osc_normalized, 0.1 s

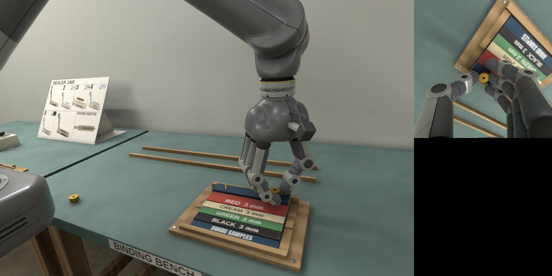R 354 -438 56, 0 0 -100, -50 87 0, 17, tips 0 -20 175, 30 14 177, 0 20 179, -30 15 178. Base. Camera -72 -487 302, 87 38 -31, 38 -92 -8

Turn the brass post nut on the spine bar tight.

[-0.002, 0.006, 0.000, 0.000, -0.001, -0.040, 0.80, 0.000, -0.012, 0.004, 0.000, 0.000, 0.000, 0.000, 0.016, 0.004, 0.000, 0.000, 0.000, 0.000, 0.000, 0.000]
